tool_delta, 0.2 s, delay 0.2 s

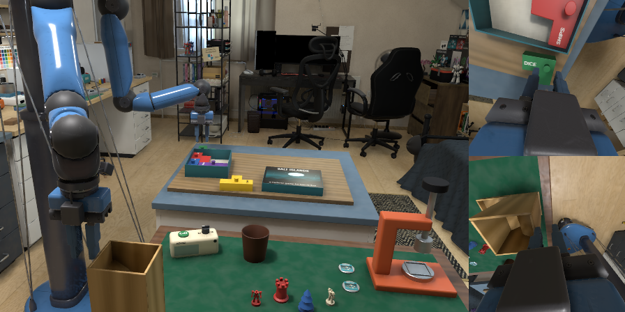R -272 412 634, -3 100 2, -100 -3 4, 22. L -133 494 1650, 0 100 0, -100 0 1, 32. Base. Camera 592, 1 33 94, 100 -2 0

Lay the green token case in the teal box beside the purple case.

R502495503501500500502 L501498507500500500500 B500500500
